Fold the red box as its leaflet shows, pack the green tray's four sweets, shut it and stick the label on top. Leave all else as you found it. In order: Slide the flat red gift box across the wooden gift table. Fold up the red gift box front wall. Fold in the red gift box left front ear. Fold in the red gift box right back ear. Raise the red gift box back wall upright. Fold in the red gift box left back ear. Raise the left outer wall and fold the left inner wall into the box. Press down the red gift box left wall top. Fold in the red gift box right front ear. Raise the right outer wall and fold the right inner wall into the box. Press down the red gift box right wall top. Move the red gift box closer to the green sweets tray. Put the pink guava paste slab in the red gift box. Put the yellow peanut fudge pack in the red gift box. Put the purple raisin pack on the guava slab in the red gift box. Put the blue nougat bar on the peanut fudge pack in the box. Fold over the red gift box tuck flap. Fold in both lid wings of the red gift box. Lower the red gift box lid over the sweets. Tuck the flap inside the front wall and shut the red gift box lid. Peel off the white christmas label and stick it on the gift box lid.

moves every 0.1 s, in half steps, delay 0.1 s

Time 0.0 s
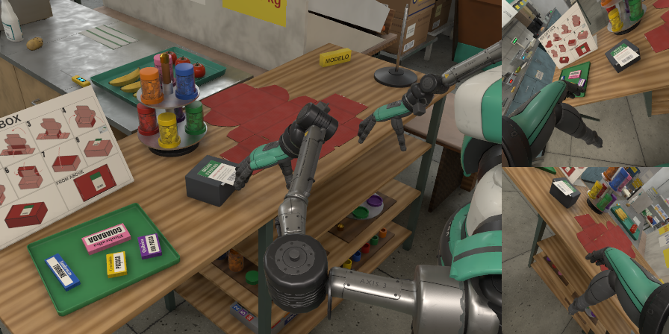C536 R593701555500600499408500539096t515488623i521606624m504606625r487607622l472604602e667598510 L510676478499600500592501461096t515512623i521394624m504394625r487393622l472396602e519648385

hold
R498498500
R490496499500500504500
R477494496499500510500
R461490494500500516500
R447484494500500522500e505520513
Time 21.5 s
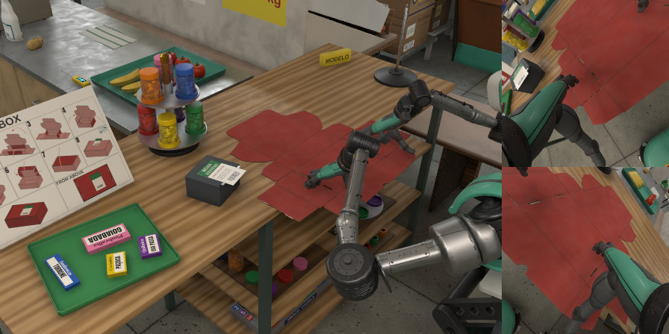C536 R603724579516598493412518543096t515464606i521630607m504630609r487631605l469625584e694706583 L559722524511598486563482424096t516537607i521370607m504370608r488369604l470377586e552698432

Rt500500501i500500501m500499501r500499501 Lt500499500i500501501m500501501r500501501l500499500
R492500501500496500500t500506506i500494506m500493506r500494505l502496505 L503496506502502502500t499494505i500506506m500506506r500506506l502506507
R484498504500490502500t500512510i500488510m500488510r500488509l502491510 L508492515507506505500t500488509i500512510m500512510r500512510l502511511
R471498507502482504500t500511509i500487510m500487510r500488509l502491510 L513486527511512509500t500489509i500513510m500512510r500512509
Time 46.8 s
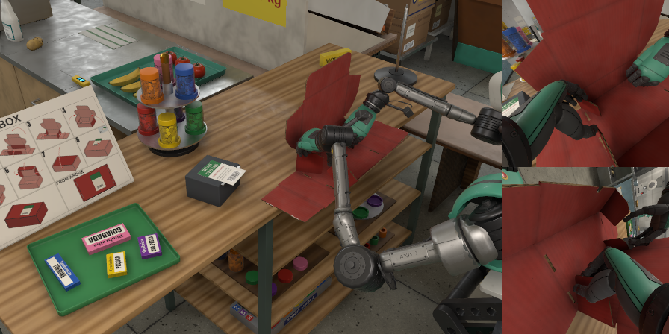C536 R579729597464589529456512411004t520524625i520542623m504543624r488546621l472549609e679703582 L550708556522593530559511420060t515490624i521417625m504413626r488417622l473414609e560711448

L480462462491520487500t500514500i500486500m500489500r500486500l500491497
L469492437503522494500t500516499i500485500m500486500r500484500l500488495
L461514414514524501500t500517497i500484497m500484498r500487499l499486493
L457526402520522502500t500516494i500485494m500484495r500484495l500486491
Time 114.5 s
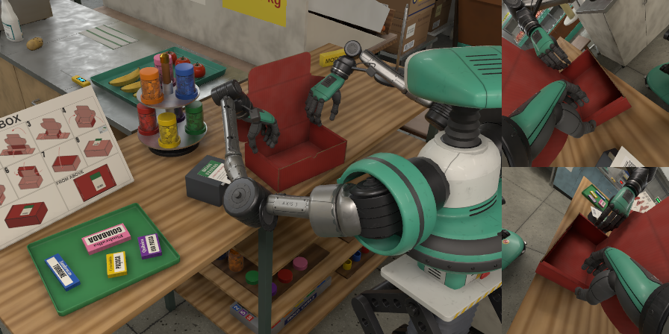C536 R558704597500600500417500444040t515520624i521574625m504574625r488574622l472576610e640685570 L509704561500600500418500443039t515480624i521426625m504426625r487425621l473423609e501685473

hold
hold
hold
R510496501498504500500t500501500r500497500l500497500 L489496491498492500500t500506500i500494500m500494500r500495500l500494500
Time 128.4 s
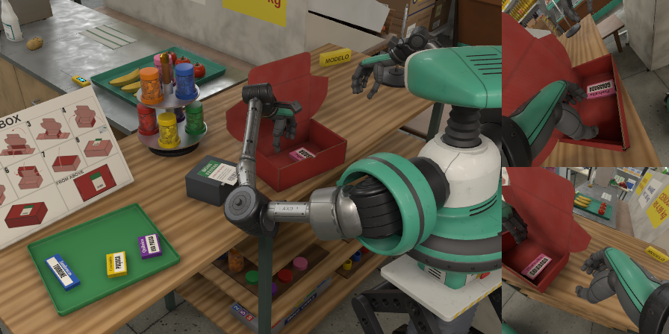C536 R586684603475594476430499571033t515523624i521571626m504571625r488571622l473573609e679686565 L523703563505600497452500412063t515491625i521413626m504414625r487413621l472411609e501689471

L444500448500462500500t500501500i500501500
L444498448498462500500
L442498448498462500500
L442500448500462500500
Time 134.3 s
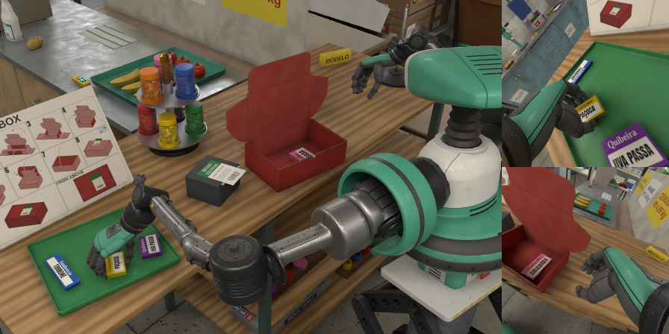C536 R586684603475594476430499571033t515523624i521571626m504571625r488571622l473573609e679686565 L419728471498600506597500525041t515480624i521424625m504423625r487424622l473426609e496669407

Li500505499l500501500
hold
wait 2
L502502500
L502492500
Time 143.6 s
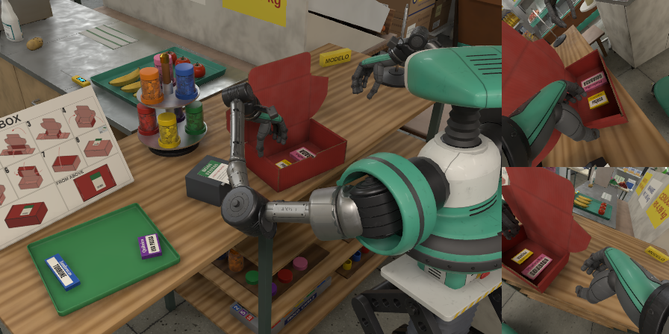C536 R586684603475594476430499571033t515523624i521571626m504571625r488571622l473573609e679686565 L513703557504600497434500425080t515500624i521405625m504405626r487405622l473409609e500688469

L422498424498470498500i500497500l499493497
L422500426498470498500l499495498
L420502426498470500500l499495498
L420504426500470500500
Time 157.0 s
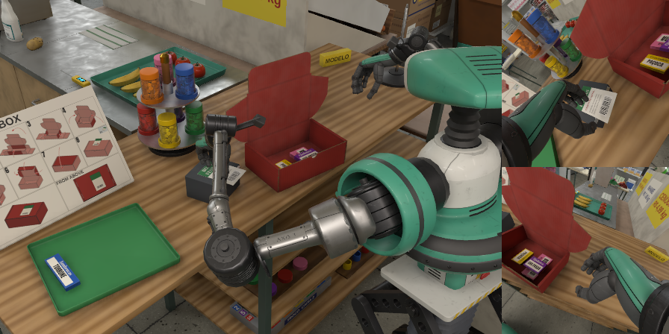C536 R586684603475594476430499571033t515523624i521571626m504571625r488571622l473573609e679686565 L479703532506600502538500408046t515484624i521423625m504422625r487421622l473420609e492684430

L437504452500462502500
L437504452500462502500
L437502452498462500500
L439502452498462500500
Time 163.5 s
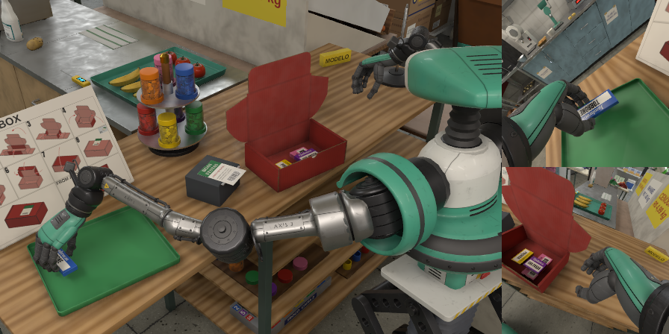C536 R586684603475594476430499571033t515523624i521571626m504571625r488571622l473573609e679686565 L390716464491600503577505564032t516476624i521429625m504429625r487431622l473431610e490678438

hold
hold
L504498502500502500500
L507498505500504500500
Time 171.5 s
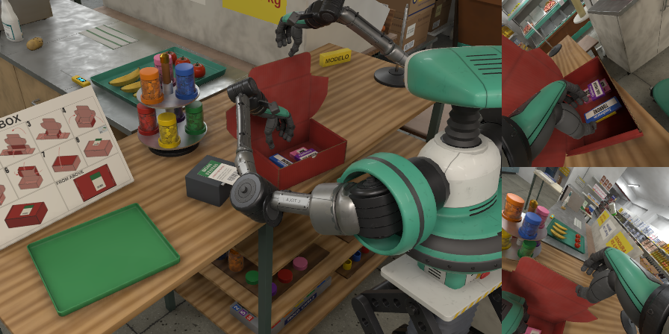C536 R527646597484596524445471579031t515524624i521570626m504570625r488570622l473573609e619655566 L521704568507600497424503435046t515483624i521423625m504422625r488422622l473420610e504686478

R491552493 L451498419503498508500t500498500i500502500m500502500l499500500e459508420
R491550493t500503500i500496500m500497500r500497500l500497500 L449498417503500508500t500496500i500502500m500501500l500501500
R495534494t500505500i500494500m500495500r500495500l500495500 L466502443503502506500t501487498i500507500m500504500
R500516498i500494500m500495500r500495500l500495500 L485512475t500499500i500501500m500500501
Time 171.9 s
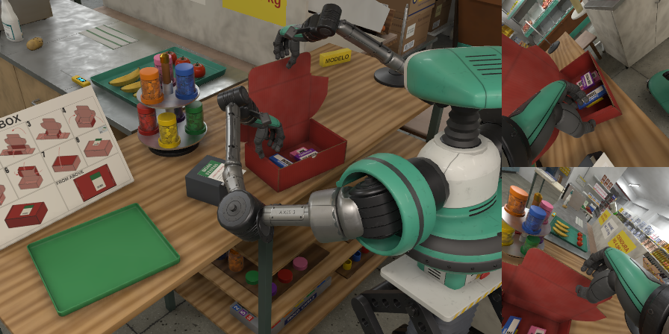C536 R525656596484596524445471579030t515524624i521569626m504569625r488570622l473572609e621660567 L512704552501600499424500434040t515479624i521425625m504423625r488425622l472422610e497688463

R502504500502500502500t500504500i500494500m500495500r500495500l500495500 L497520494t500505500m500502500
Rt500504500i500494500m500495500r500495500l500496500 L500526500t499508501m500501500
Rt500504500i500494500m500495500r500495500l500496500 L500526500
Rt500504500i500494500m500495500r500495500l500496500 L500520498
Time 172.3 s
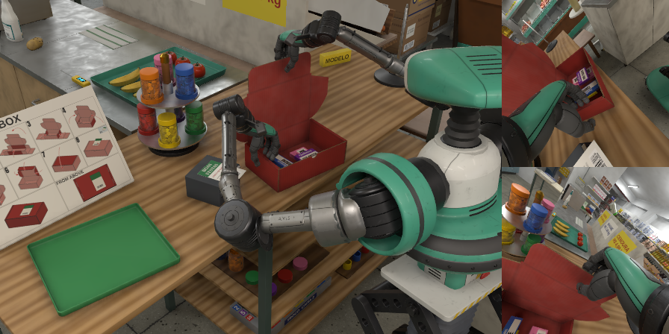C536 R525658595483595525446470578017t515530624i521561626m504563625r488563622l473565609e621662568 L510708549500600500424500435038t515479624i521426625m504426625r488425622l473423610e496690459

R500500500502500502500t500504500i500493500m500495500r500495500l500496500 L498520498
Rt500504500i500493499m500495500r500495500l500496500 Lm500499502
R498500500504500502500t500505500i500495499m500495500r500495500l500496500
R498500498504500502500t500505500m500495500r500495500l500496500 Lm500498503
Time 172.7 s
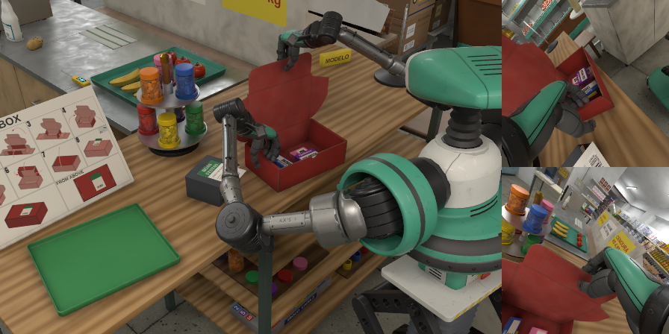C536 R525658595482595526446468578005t515535624i521553626m504556625r488557622l473560609e622662568 L510709549501600501424501435038t515480624i521426625m504427623r488425622l473423610e497691458

R500500498506500503500t500506498i499496499m500499499r500493500l500494500 Lm500498504
R500502496509500507500t502519492i499488495m500496497r500496499l500492500
R503502494517500512500t504532483i498481491m501493495r501494497l500499500 Lm500497504
R505504491524502518500t505536480i498481490m501493496r501494497l501497499
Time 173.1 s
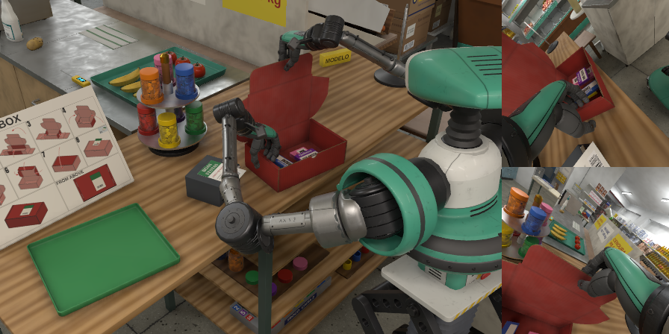C536 R526657594479593531447463576000t515536624i521550625m504552624r487552623l472555610e623664568 L510709549501600502424502435038t515480624i521426625m504427624r488425622l473423610e497691458

R507504487528502519500t505536481m501493497r501495498l502496499
R508504485530500521500l501497499 Lm500496504
R508506485533500523500r501494497l502496499
R510508485533502523500e535526506
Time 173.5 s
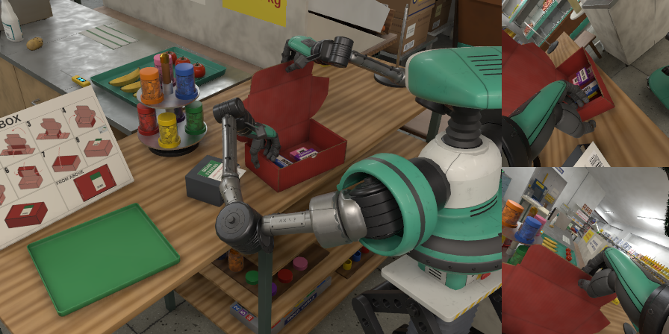C536 R527658592467581548453441566000t515537624i521550625m505551624r488552622l472556610e630670571 L510709549501600502424502435038t515480624i521426625m504427625r488425622l473423610e497691458

R510510483533502523500e533524505
R510514483533502523500e530528501 Lm500495503
R512516481533502523500
R512520481533502523500 Lm500495503
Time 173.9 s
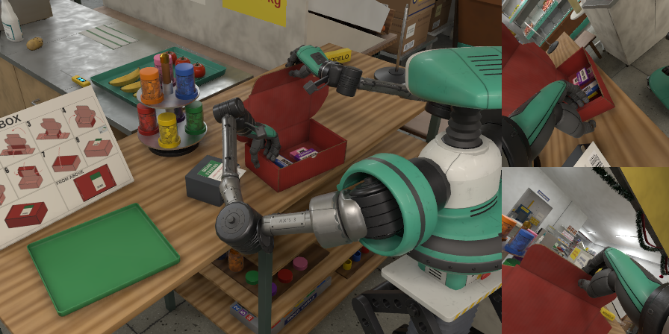C536 R530659588455561565465421550000t515537624i521550625m505551624r488552622l473557610e638676572 L510709549501600502424502435038t515480624i521426625m504427625r488425622l473423610e497691458

R510522483533502523500 Lm500494503
R510524485530502521500
R508528485530502521500
R508530485528502521500e510524495
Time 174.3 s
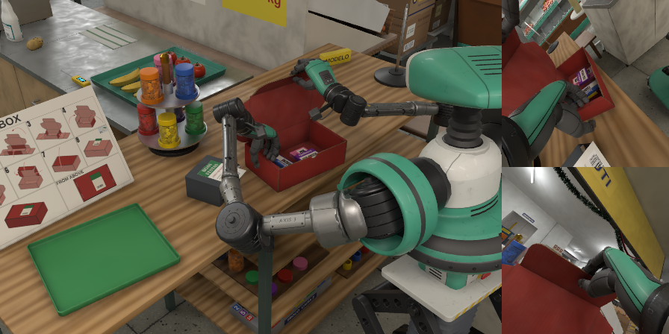C536 R533662584447537576478407530000t515538624i521550625m505551624r488552622l473556610e643683571 L510709549501600502424502435039t515480624i521426625m504427625r488425622l473423610e497691458

R507534487526500519500i498481491l502495498
R503536492526500519500
R502542496526502519500 Lm501494503
R500544500526502517500
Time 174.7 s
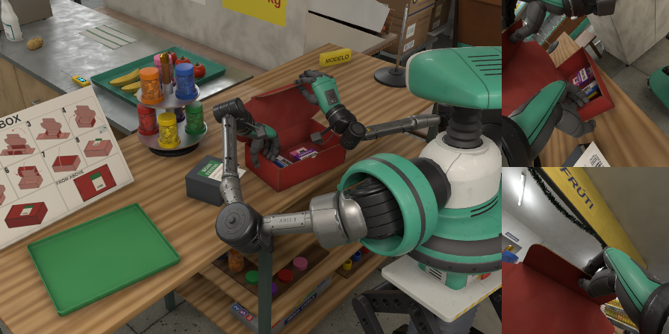C536 R536667580443512581493401510000t515538623i521550625m505551624r488552622l473555609e645688569 L510709549501600502424502435039t515480624i521426625m504426625r488425622l473423610e497691458

R498548502526502517500
R496548502524500518500t505533483i498480490l502499499
R496540502520500514500
R496532502513500509500i498480490l499501500
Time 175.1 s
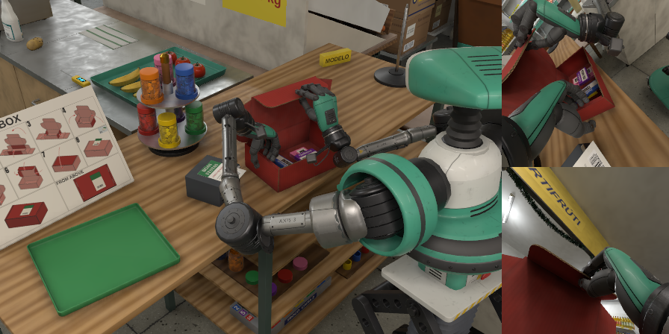C536 R536674579443488582506401490000t515539623i521550625m505551624r488551622l474552608e643693567 L510709549501600502424502435039t515480624i521426625m504426625r488425622l473423610e497691458

Lm500494503
R494512505500502502500
Re492496501
hold
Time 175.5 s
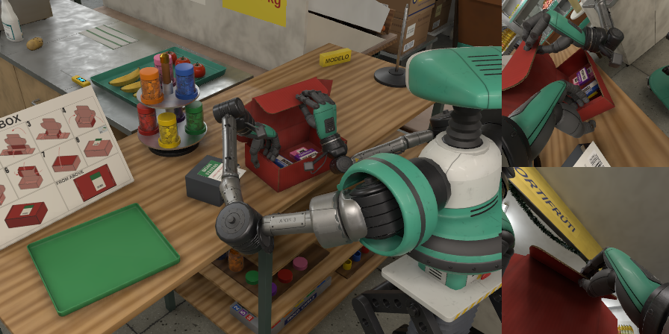C536 R537677579444480581512402483000t515538624i521550625m505551624r488551621l473553608e642695566 L510709549501600502424502435039t515480624i521426625m504426625r488425622l473423610e497691458

R494506505498500498500
hold
hold
R495504507t504526488i498485493m500495497r500497498
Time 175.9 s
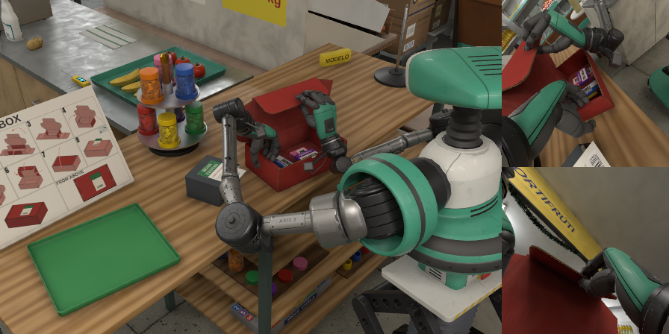C536 R537677579444480580512402483000t515538624i521550625m505551624r488551621l473553608e641694566 L510709549501600502424502435039t515480624i521426625m504426625r488425622l473423610e496691458

R493496509493502495500t501509497i499495498m500498499r500499500
R491484509487502491500t499500500i499501500m500501500r500501500 L498520498t500498500i500502500m500500502r500503500l500501500
R489470509480500486500t499499499m500502500r500502500l500502500 L498512498t500496500m500500501l500503500
R491458511476500484500t500499499i500502500m500502500r500502500l500503500 L496500496t501486498i500507499m500503500
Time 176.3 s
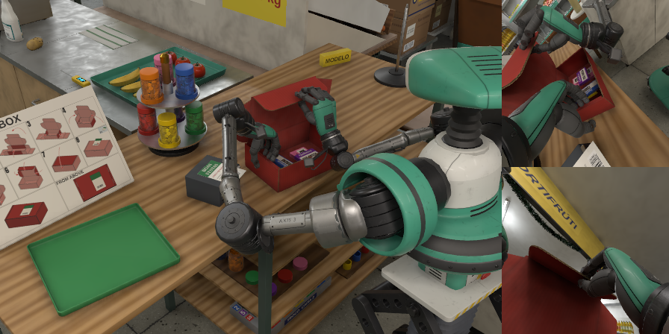C536 R536674580444487582508401489000t515537624i522552626m505552624r488552622l473553608e642693567 L510709549501600502424502435037t515479624i521427625m504426625r488427622l473424610e496691458

R497454506476502484500t500498500i500502500m500502500r500502500l500503500 L491470495t502477494i500511497m500507498
R506456499476502484500t500495500i500509500m500506500r500508500l500507500 L487442491t502479494i500511498m500509498
R525456487478504486500t500490501i499514500m500512501r501508499l499508500e519476512 L487440491498496500500t499511502i500495501m500500501
R546458479480506486500t500487501i499516500m500514501r500512500l498517501 L487458491496494498500
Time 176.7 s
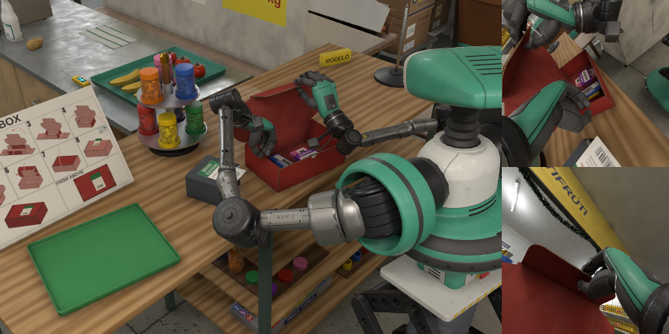C536 R536666580444508583495400507010t515533624i522558626m505557624r488558622l473560608e645690569 L508701548501600500424500435007t517458619i521438623m504433624r488428622l473426610e496688459

R555464484478510486500t500492500m499511501r500510500l500512501 L485472494494488497500m500496501
R553474492476512486500t500496500r499509500 L481478496491482493500i500498501
R545486507477516488500r500505500 L475482497491476489500
R539496522475520491500m500501500e498490502 L475482497491472489500
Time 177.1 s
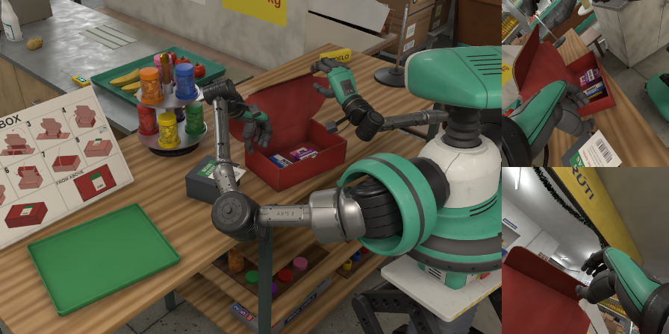C536 R548659578452527583486404524033t515523624i521571626m504570625r487570621l473573609e649686570 L504695546505600495432500427033t515477624i521429625m504429625r488428622l473426610e495685460

R535502530473524493500 L474486499489470487500
R536504534471524495500 L474488499488468485500
R536508536472520497500 L476490501490468485500
R534508535474516501500 L474490503492468485500
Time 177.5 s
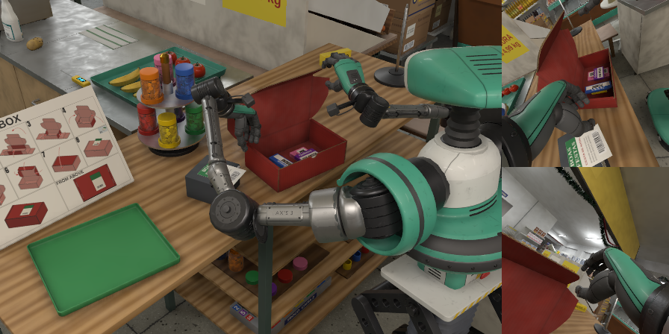C536 R556661585468547582487412545034t515522624i521571626m504571625r488571621l473573609e649685571 L499691546518598490451500413033t515477624i521429626m504429625r488428622l473426610e494683459

R534508533476508503500 L474492503492468483500
R531508531476498505500e540500500 L474494503494466483500
R531508531479490506500e556498500 L476494503494466483500
R533508531481486506500e568498497 L476494503494468483500
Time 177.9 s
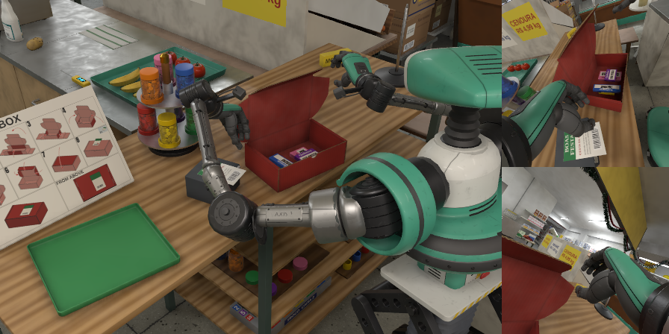C536 R563663591469561573490421561034t515523624i521571626m504571625r488571621l473573609e654686571 L494690546533594491474500404033t515477624i521429626m504429625r488428622l473426610e493682458

R535508530481482506500e575498490 L476494505496468482500
R535508530481480508500e585492485 L479492506498468482500
R537510530479478508500 L481494506500468482500
R538510532479476508500 L483492506500468482500
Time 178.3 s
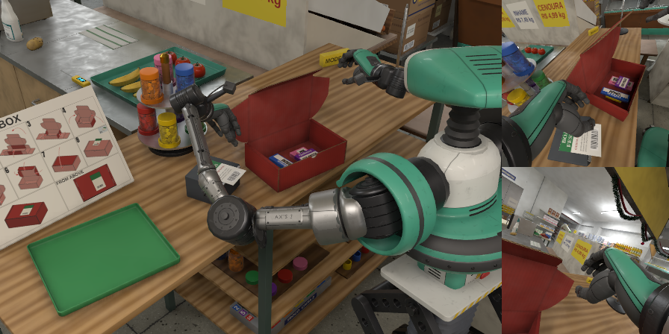C536 R570666598456569558485431570034t515523624i521571626m504571625r488571621l473573609e670685569 L490688548547588498498499400033t515477624i521429626m504429625r488428622l473426610e493683455

R536510532479474508500 L485490510502466482500
R531510531477474510500 L486490516502466484500
R525510528479476508500 L486490520504468483500
R519510524479478508500 L484490522506468481500
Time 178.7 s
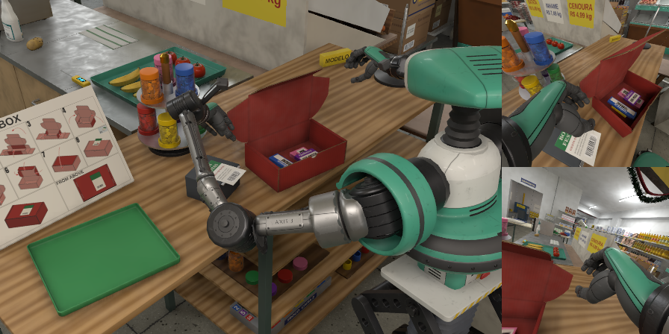C536 R577668604443574536475442577034t515523624i521571626m504571625r488571621l473573609e689679563 L487686551557581513523500403033t515477624i521429626m504429625r488428622l473426610e493685452

R510512521479482506500 L483492526506468481500e499504490
R504512520477482507500 L481492528506468483500
R498516522472482505500 L483490528508468485500
R493518527470484505500 L485492528508470485500
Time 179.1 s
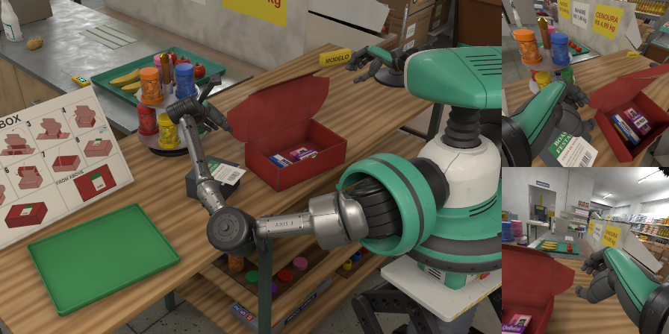C536 R578671607436575515465454582034t515523624i521571626m504571625r488571621l473573609e696675559 L483683558562572531545500411033t515477624i521429626m504429625r488428622l473426610e493686450

R485520530468484505500 L486494524507476487500
R482522534466484504500 L490496519505482491500
R480524538464486504500 L495498513504488496500
R478524541464486504500 L499498506504494498500
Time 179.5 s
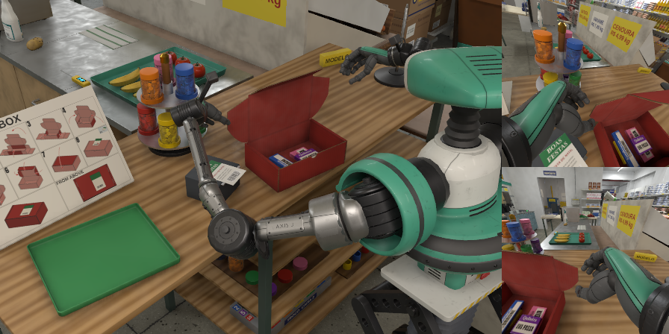C536 R575676614433574488456474586034t515523624i521571626m504571625r488571621l473573609e691678562 L480682563561565545560499420033t515477624i521429626m504429625r488428622l473426610e493688450

R476524541466488502500
R476524539468490501500e440508522 L498500500
R481518530474494501500
R488512521482496500500
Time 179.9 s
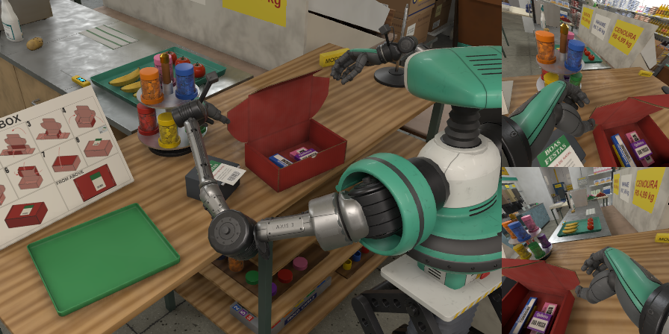C536 R570681621434566464449495586034t515523624i521571626m504571625r488571621l473573609e678681568 L480682564561564547561500421033t515477624i521429626m504429625r488428622l473426610e493688449

R493506509
R498500502
hold
R502500500
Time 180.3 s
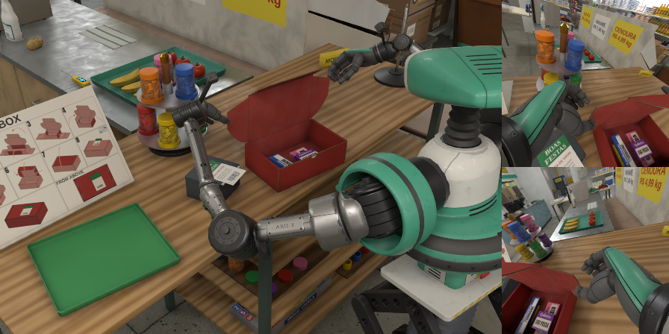C536 R568682623435565460447500585034t515523624i521571626m504571625r488571621l473573609e672681569 L480682564561564547561500421033t515477624i521429626m504429625r488428622l473426610e494688449

hold
hold
R487506491 L513506507
R470514481 L528514517
R457520472500500502500 L541520526
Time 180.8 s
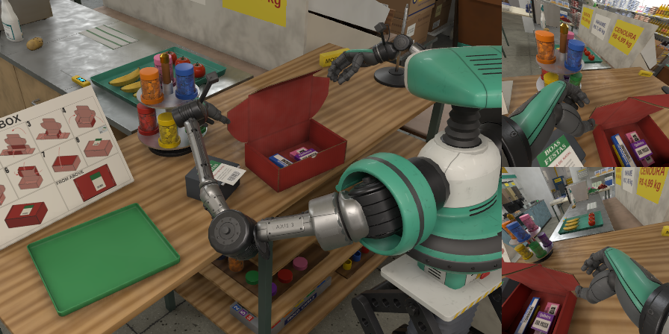C536 R567682623435565460448500585034t515523624i521571626m504571625r488571621l473573609e672682569 L481682564561564547561500421033t515477624i521429626m504429625r488428622l473426610e494688450

R455522471t500503500i500496500m500498500r500498500l500498500 L545520529t500497500i500504500m500503500r500503500l500501500
R466518480t500505500i500494500m500495500r500495500l500496500 L532516521t500495500i500506500m500505500r500506500l500503500
R483508490t500505500i500494500l500496500 L517508510500498500500i500506500m500505500l500504500
R493500495t500505500i500494500m500495500r500495500l500495500 Lt500496500i500506500m500505500r500506500l500504500
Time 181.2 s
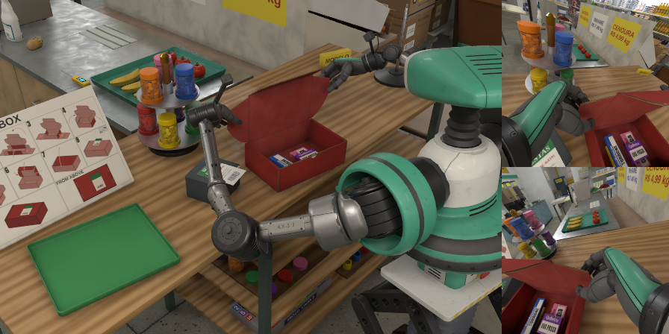C536 R559687617435564460448500585028t515525624i521568626m504569625r488569621l473571609e669684569 L489686569561564547561500421028t515475624i521433626m504431625r488431622l473427610e495691452

R500500496500502500500t500504500i500494500m500495500r500495500l500495500 L502500500500498500500t500497500i500506500m500505500r500506500l500504500
R502500498500504500500t500504500i500494500m500495500r500495500l500495500 L502500498500496500500t500497500i500506500m500505500r500506500l500505500
R502500500500504500500t500504500i500493500m500495500r500495500l500494500 L502500498500496500500t500496500i500507500m500505500r500506500l499505500
R500498498500504500500t500504500i500493500m500495500r500495500l500494500 L502498498500494500500i500507500m500505500r500506500l500506500
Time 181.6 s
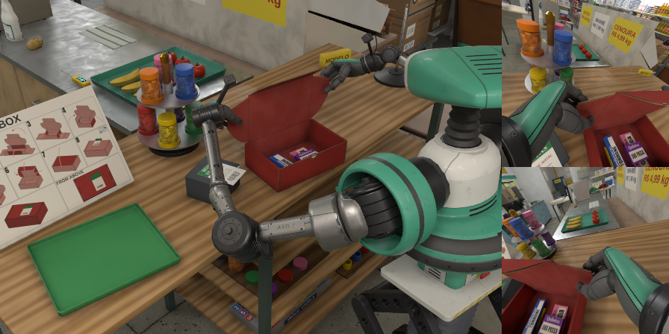C536 R558687616434564461449500586016t515531624i521560626m504562625r488563621l473565609e669685569 L490687570560564548563500422016t515471624i521440626m504438625r488439622l473433610e495691452

R500498498500506500500t500505500i500493499m500495500r500495500l500494500 L500498498500494500500t500496500i500507499m500505500r500506500l500506500
R502500500500508500500t500505500i500494499m500495500r500495500l500494500 L500500498500494500500t500496500i500506499m500505500r500506499l500506500
R502500498500510500500t500505500m500495500r500495500l500494500 L502500498500492500500t500496500m500505500r500505499l500506500
R504498496500514500500t500505500m500495500r500495500 L504498498500486500500t500496500m500505500r500501499l500506500
